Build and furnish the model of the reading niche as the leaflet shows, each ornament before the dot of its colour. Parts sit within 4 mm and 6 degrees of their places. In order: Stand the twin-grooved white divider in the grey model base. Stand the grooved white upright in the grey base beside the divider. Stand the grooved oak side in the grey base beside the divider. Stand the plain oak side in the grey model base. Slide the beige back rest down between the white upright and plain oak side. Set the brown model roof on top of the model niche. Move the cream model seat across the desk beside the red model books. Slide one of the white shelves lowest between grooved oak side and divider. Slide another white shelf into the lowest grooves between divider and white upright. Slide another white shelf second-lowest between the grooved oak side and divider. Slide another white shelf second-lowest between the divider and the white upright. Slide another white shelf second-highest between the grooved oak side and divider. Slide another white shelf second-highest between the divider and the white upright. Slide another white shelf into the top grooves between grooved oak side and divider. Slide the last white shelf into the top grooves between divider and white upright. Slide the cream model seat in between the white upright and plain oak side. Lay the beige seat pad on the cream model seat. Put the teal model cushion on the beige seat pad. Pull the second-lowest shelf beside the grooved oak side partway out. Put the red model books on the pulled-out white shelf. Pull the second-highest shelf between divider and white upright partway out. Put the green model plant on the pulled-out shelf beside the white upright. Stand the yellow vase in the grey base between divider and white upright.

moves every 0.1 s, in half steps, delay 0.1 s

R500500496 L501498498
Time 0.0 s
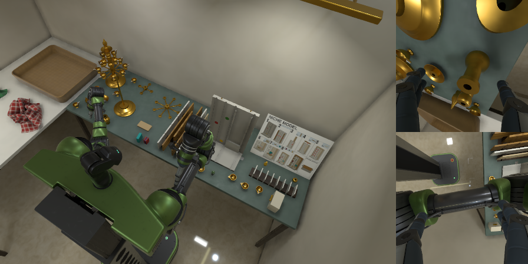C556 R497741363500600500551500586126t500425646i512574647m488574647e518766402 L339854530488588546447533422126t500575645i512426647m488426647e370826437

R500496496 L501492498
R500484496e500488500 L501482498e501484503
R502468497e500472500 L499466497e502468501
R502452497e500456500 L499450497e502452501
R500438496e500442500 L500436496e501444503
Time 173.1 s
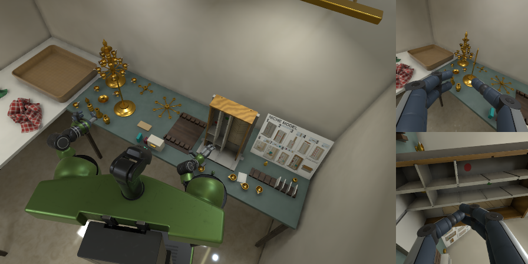C556 R537824439569491571494400493000t500495643i512504645m488505645e515819313 L366764448489535593599500512033t500526645i512475647m488475646e386816357

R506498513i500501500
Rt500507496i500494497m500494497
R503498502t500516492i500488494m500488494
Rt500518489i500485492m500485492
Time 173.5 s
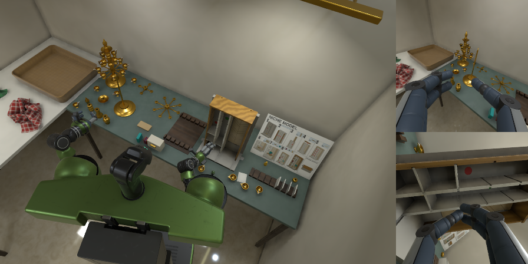C556 R537824442569490572493400493000t500495643i512504645m488504645e514820316 L366764448489534593599500512033t500526645i512475647m488475646e386816357

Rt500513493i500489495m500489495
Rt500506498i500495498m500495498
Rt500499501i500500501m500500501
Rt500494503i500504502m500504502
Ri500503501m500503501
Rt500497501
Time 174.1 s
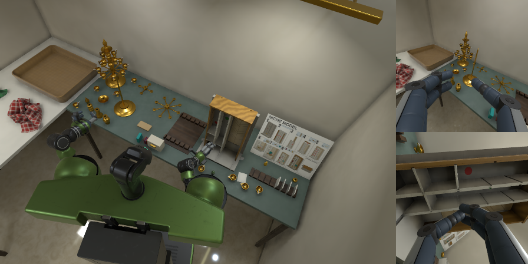C556 R537824442569490572493400493000t500495643i512504646m488504646e514820316 L366764448489534593599500512033t500526645i512475647m488475646e386816357

R506502494502504504500t500496501i500503501m500503501
R516506486506510513500t500487502i500513502m500513502
R527512476510522525500t500476502i500521501m500521501
R541516464515532540500t500475501i500525500m500525500
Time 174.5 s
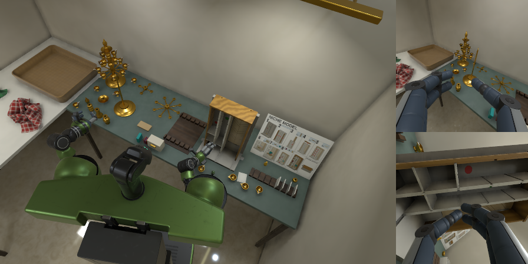C556 R538824442570491570495400492002t500489645i512508647m488508647e514820316 L366764448489534593599500512033t500526645i512475647m488475646e386816357

R548520457519542549500i500519499m500519499
R556520452521546553500
R556522452522550556500
R557522451522550556500
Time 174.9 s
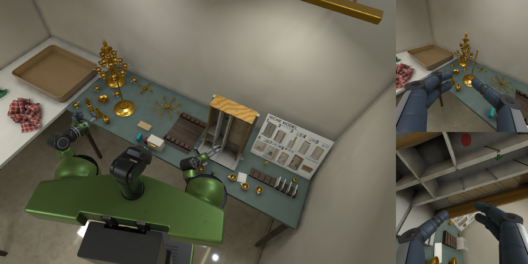C556 R547828434586507551520404480051t500465646i512533647m488533647e514820317 L366764448489534593599500512033t500526645i512475647m488475646e386816357

R557520451522550556500i500501500m500501500
R557520451522550556500
R557520451522552556500
R556522452522552556500
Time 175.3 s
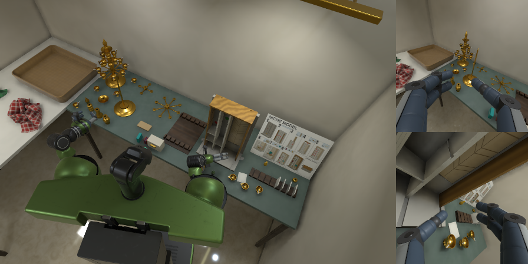C556 R555832427591528531539416463052t500464646i512534646m488534647e513820319 L366764448489534593599500512033t500526645i512475647m488475646e386816357

R556522452523552554500
R554522451521550553500
R555524450521550553500
R557524451521552553500
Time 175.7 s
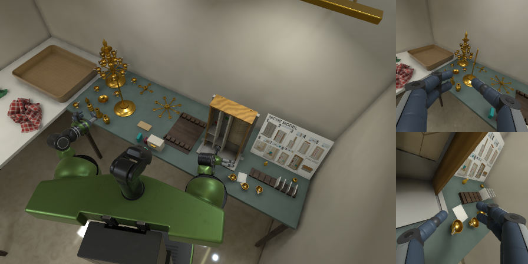C556 R564837419584554510548436440052t500464646i512534646m488534647e513820321 L366764448489534593599500512033t500526645i512475647m488475646e386816357

R557524451523552554500
R557524451523552554500
R556522448523552554500
R556520448523552554500
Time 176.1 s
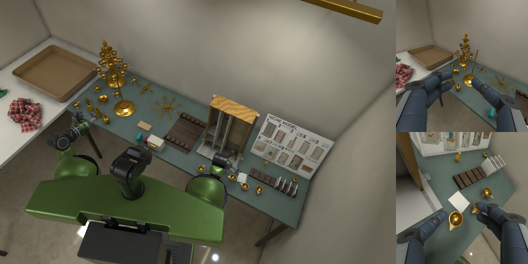C556 R574842410561579495542462418052t500464646i512534646m488534647e515820324 L366764448489534593599500512033t500526645i512475647m488475646e386816357

R556518448523550554500
R559514447523550554500
R557514446521550553500
R555514447520548550500
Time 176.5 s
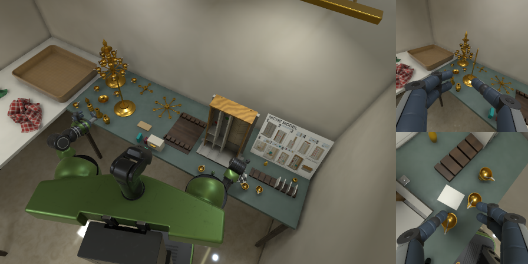C556 R583846401531595492525484404052t500464646i512534646m488534647e519819326 L366764448489534593599500512033t500526645i512475647m488475646e386816357

R549514453519544545500
R539520461514534537500
R527520472510524525500
R515516483505514515500
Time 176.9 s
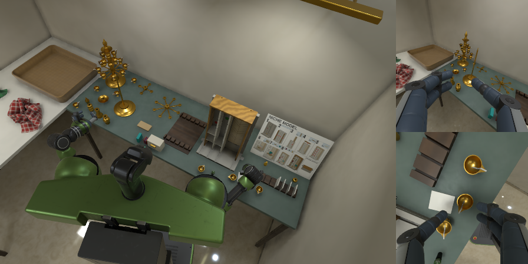C556 R590849394505600498503498400052t500464646i512534646m488534647e523819327 L366764448489534593599500512033t500526645i512475647m488475646e386816357

R505510492
R502506497
hold
hold
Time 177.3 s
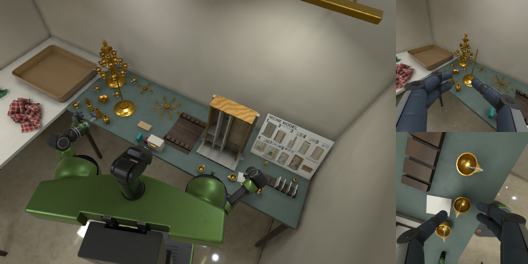C556 R591851393500600499499499400052t500464646i512534646m488534647e524819327 L366764448489534593599500512033t500526645i512475647m488475646e386816357

hold
R501512498
R502526497503500499500
R502540497
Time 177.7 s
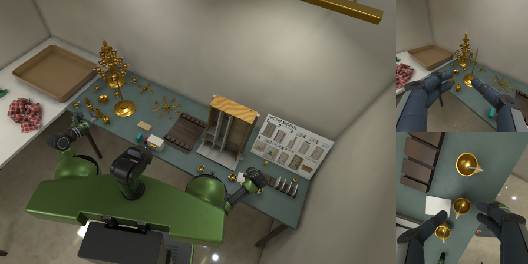C556 R591852393500600499499499400052t500464646i512534646m488534647e523819327 L366764448489534593599500512033t500526645i512475647m488475646e386816357

R502546497
R502544497
R504538498
R503528499
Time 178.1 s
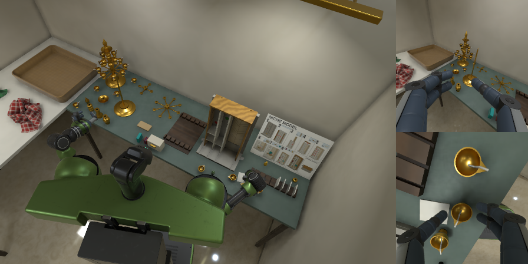C556 R592859393500600500499500400052t500464646i512534646m488534647e522819326 L366764448489534593599500512033t500526645i512475647m488475646e386816357

R501518498
hold
R498504499
hold
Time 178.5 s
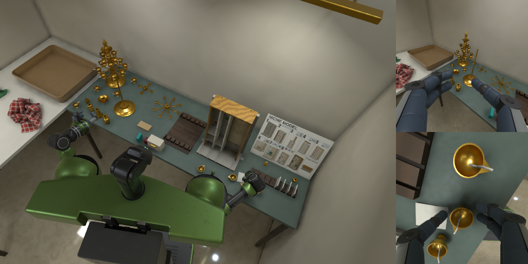C556 R592862393500600500499500400052t500464646i512534646m488534647e522819326 L366764448489534593599500512033t500526645i512475647m488475646e386816357

hold
hold
Rt500504500i500496500m500496500
Rt500505500i500495500m500495500
Rt500505500
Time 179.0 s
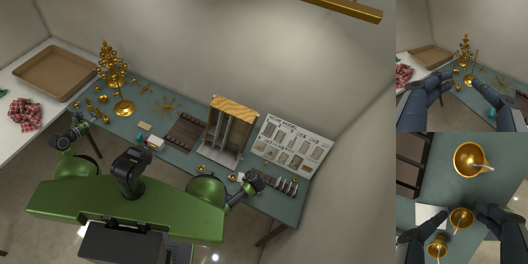C556 R592862393500600500499500400050t500466646i512533646m488533647e522819326 L366764448489534593599500512033t500526645i512475647m488475646e386816357

Rt500505500i500495500m500495500
Rt500505500i500495500m500495500
Rt500505500i500495500m500495500
Rt500505500i500495500m500495500
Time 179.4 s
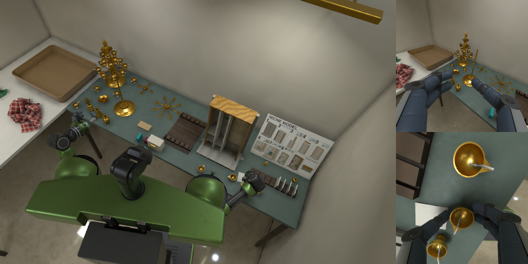C556 R592862393500600500499500400036t500473646i512526646m488526647e522819326 L366764448489534593599500512033t500526645i512475647m488475646e386816357

Rt500505500i500495500m500495500
Rt500503500i500495500m500495500
Rt500500499i500495500m500500499
Ri500495500m500500499
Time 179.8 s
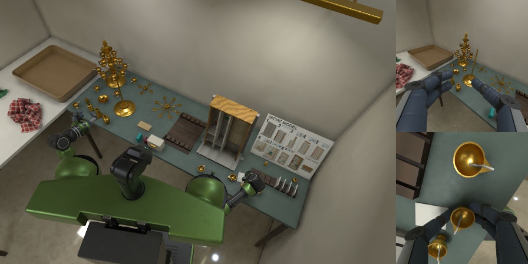C556 R592862393500600500499500400030t500475646i512521647m488524647e522819326 L366764448489534593599500512033t500526645i512475647m488475646e386816357

Ri500495500
Rt500501500i500500499
Rt500505499i500499499m500497500
R501498498t500504499
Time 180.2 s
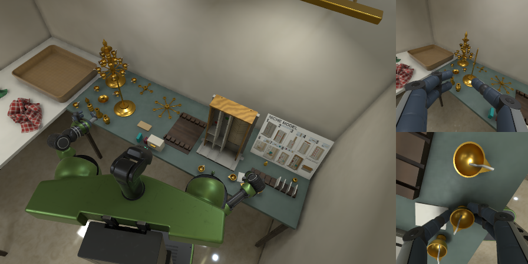C556 R592862393500600500499500400030t500475645i512519646m488525646e522819326 L366764448489534593599500512033t500526645i512475647m488475646e386816357

R504492493
R510488487t500502500i500498500
R518488478
R526492474t500503500m500496499
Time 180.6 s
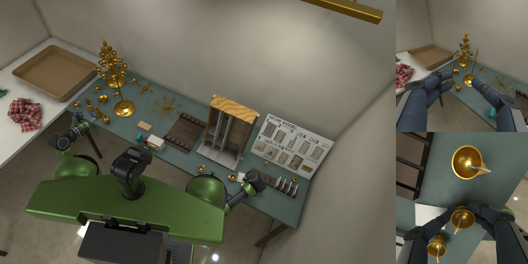C556 R593861391500600500499500400029t500475645i512519646m488524647e522819326 L366764448489534593599500512033t500526645i512475647m488475646e386816357

R528498470i500498499
R525502471t500504499i500497499
R517506480m500496499
R509506489t500504499
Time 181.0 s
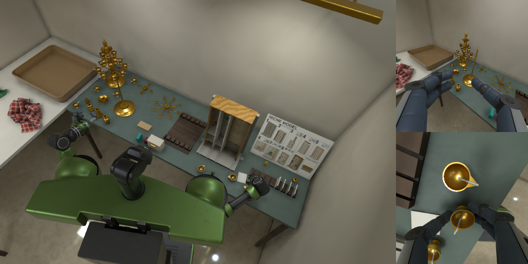C556 R597861387500600500499500400028t500476645i512518646m488524647e524819326 L366764448489534593599500512033t500526645i512475647m488475646e386816357

R503506495m500495499
hold
hold
Rt500504499
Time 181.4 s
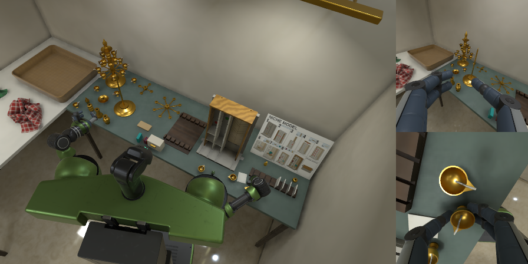C556 R598862387500600500499500400027t500476645i512518646m488523647e524819326 L366764448489534593599500512033t500526645i512475647m488475646e386816357

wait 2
R498500499t500502500i500499500m500498500
Rt500499500i500501500m500499500
Rt500498500i500502500m500502500
Rt500497500i500503500m500503500
Rt500496500i500504500m500504500
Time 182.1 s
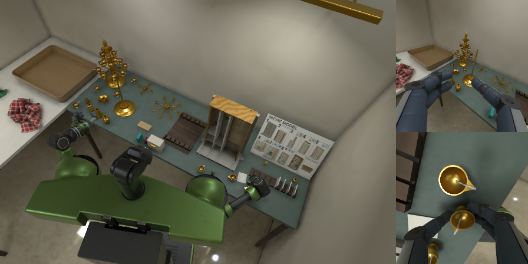C556 R598862387500600500499500400030t500475645i512519646m488525647e524819326 L366764448489534593599500512033t500526645i512475647m488475646e386816357

Rt500492500i500511500m500508500
Rt500491500i500513500m500508500
Rt500494500
Rt500497500i500507500
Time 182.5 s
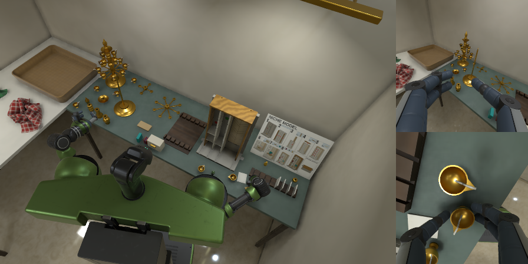C556 R598862387500600500499500400047t500467645i512529646m488532647e524819326 L366764448489534593599500512033t500526645i512475647m488475646e386816357

hold
R499488497
R499470497
R501452498
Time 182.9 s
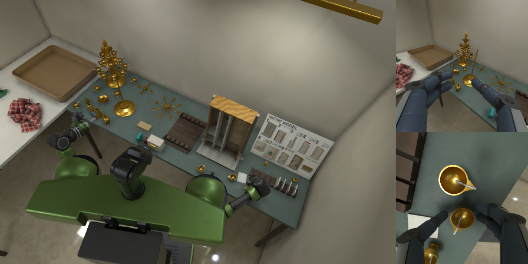C556 R598862387500600500499500400051t500465645i512534646m488534647e524819326 L366764448489534593599500512033t500526645i512475647m488475646e386816357

R501440498
R501446498
R499462497
R498478499
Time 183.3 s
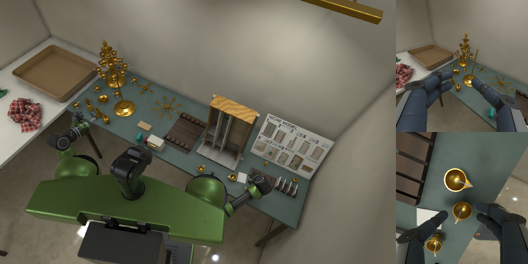C556 R598854387500600500499500400051t500465645i512534646m488534647e525819327 L366764448489534593599500512033t500526645i512475647m488475646e386816357

hold
R500494500
hold
hold
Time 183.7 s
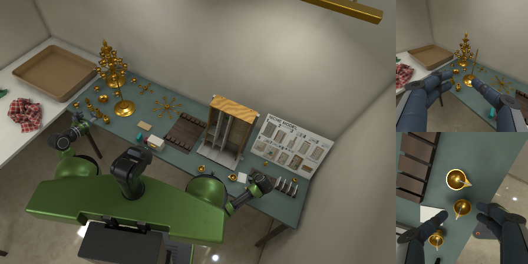C556 R598851387500600500499500400051t500465645i512534646m488534647e526819327 L366764448489534593599500512033t500526645i512475647m488475646e386816357

hold
R493502512500506500500t500491500i500508500m500508500
R486504529500512500500t500487500i500513500m500513500
R477508556500520500500
R469510575500526500500i500507500
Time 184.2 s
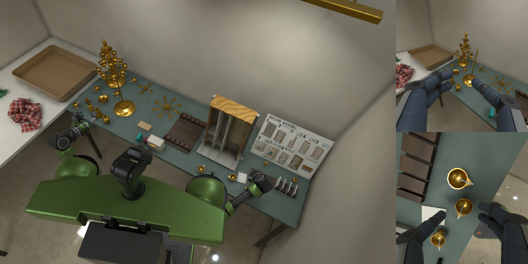C556 R597852390500600500495500400068t500457646i512542646m488542647e525819328 L366764448489534593599500512033t500526645i512475647m488475646e386816357

R466510588500530500500
R466506588502530501500m500501500
R472508572503526499500
R479510553503520499500
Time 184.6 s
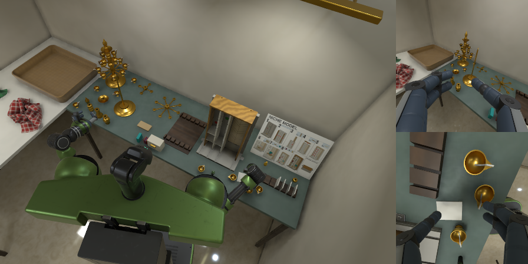C556 R592853402500600500481500402076t500453645i512546646m488546647e525818330 L366764448489534593599500512033t500526645i512475647m488475646e386816357

R487512532
R494510517
R497506508500504500500
R498502503500502500500
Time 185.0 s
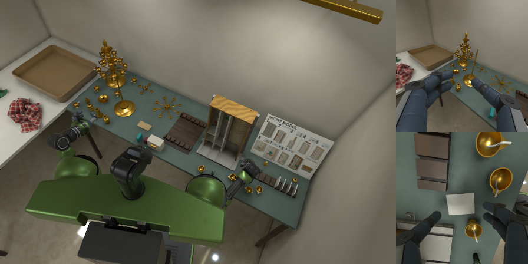C556 R589855409500600500472500404076t500453645i512546646m488547647e525818332 L366764448489534593599500512033t500526645i512475647m488475646e386816357

hold
R498500499
hold
hold
R501512498
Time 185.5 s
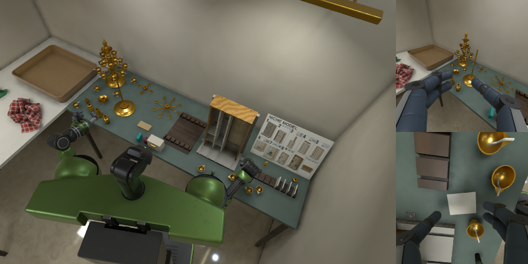C556 R589856410500600500472500404076t500453645i512546646m488547647e525818332 L366764448489534593599500512033t500526645i512475647m488475646e386816357

R501524498
R499534497
R499538497
R499536497
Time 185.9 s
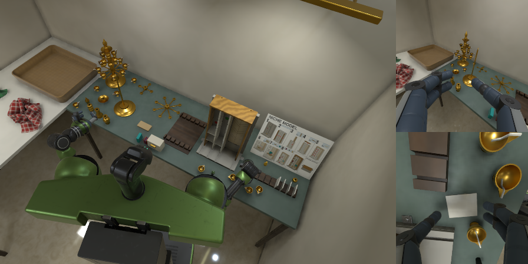C556 R589859410500600500472500404076t500453645i512546646m488547647e525818332 L366764448489534593599500512033t500526645i512475647m488475646e386816357

R499532497
R499524497
R499516497
R501510498
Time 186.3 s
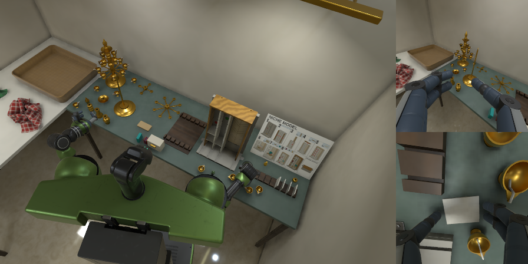C556 R589865409500600500472500404076t500453645i512546646m488547647e524818331 L366764448489534593599500512033t500526645i512475647m488475646e386816357

hold
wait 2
Rt500504500i500495500m500496500
Rt500505500m500495500
Rt500505500i500495500
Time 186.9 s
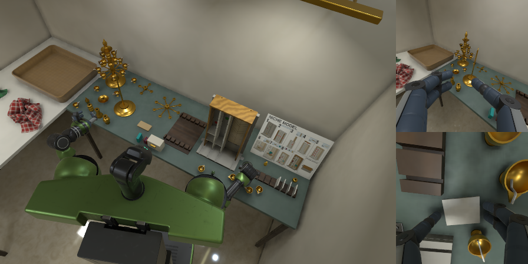C556 R589865410500600500471500404074t500454645i512545646m488547647e524818331 L366764448489534593599500512033t500526645i512475647m488475646e386816357

Rt500505500i500495500m500495500
Rt500505500i500495500m500495500
Rt500505500i500495500m500495500
Rt500505500i500495500m500495500
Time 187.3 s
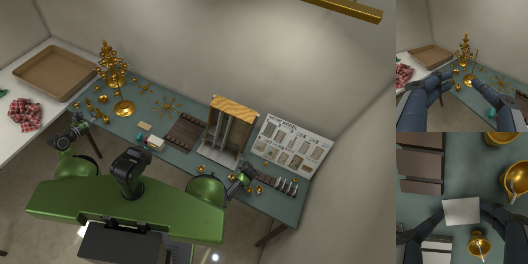C556 R589865409500600500472500404066t500460645i512541646m488544646e524818331 L366764448489534593599500512033t500526645i512475647m488475646e386816357

Rt500505500i500495500m500495500
Rt500501500i500500501m500495500
Rt500499500m500495500
Rm500495500
Rt500503500i500498500m500499500
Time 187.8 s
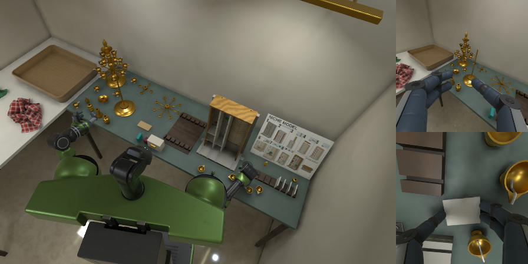C556 R589865410500600500472500404061t500461645i512540647m488539646e524818331 L366764448489534593599500512033t500526645i512475647m488475646e386816357

R498504496t500505500
R491504487
R484504480
R478504472i500498500m500499500
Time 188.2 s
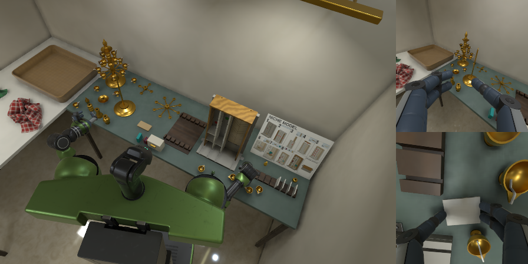C556 R588865409500600500472500404059t500463646i512539646m488539646e523819330 L366764448489534593599500512033t500526645i512475647m488475646e386816357

R475504468
R476504464
R478504460
R482504458
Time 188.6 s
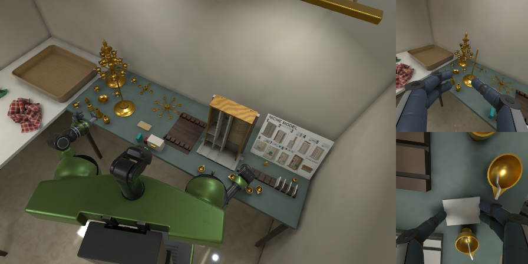C556 R585865404500600500472501404059t500462646i512539646m488539646e519819326 L366764448489534593599500512033t500526645i512475647m488475646e386816357

R483504456
R484504454
R485504453
R482504453
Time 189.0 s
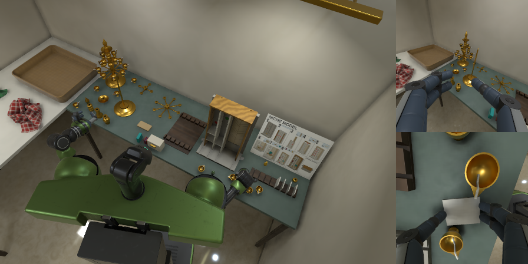C556 R582865398500600501472501404059t500462646i512539646m488539646e516820322 L366764448489534593599500512033t500526645i512475647m488475646e386816357

R480504452
R478504453
R475504454
R471504456
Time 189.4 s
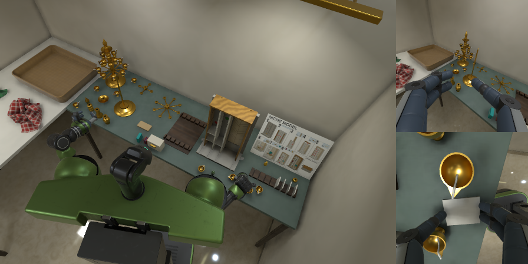C556 R579865390500600501472501404059t500462646i512539646m488539646e509819316 L366764448489534593599500512033t500526645i512475647m488475646e386816357

R467504458
R462504467
R455504477
R450502493
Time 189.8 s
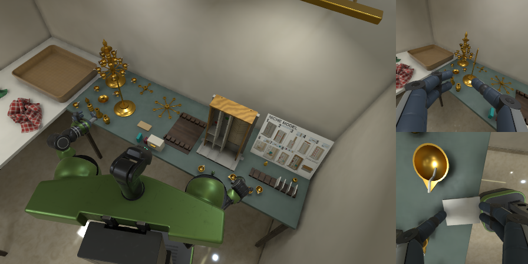C556 R574865385500600501472501404059t500462646i512539646m488539646e505819313 L366764448489534593599500512033t500526645i512475647m488475646e386816357

R449502506
R450502516
R452504520
R453504522
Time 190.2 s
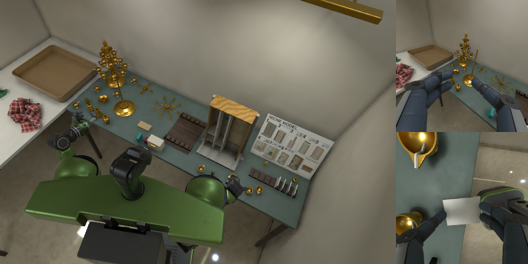C556 R566865386500600500472500404059t500463646i512539646m488540646e501818308 L366764448489534593599500512033t500526645i512475647m488475646e386816357

R451504521
R450502523
R450502523
R452504524
